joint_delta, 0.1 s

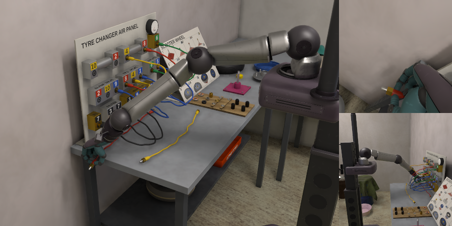R joints -20 104 52 33 74 -35 -103, 681 388 781, -1 9 -100, 100 9 0, 1, tips 18 35 106, 18 57 108, 7 44 65, -10 41 58, -21 40 52. Torso joints 841. Base. Camera -173 1310 1616, 44 -78 -45, -87 -50 1

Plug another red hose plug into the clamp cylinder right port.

R503495496512494496514499t501514492i503486492m500500498r500500500l500501500 B500500500
